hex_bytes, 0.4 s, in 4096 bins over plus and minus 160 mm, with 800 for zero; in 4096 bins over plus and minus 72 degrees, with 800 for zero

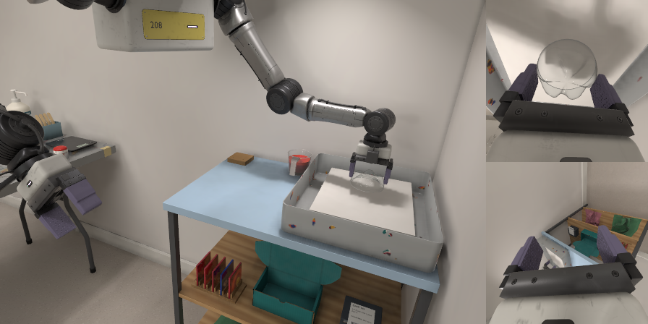R -286 310 478, 63 73 -26, -68 68 28, 94. L 409 401 902, 0 100 0, 91 0 -42, 91. Base. Camera 518, 1 38 93, 100 -3 0

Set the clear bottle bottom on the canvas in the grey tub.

8008008008008008000068088159078008008000AE800800800
